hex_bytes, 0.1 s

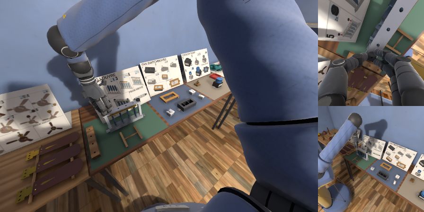R -319 415 430, 0 100 -1, 88 0 -48, 15, tips 0 -20 176, 15 18 177, -15 17 177. Base. Camera 588, 0 66 75, 100 0 0

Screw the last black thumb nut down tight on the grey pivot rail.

8037FB8067FD7FAA5CFF98008008008007F4805800800800800800800
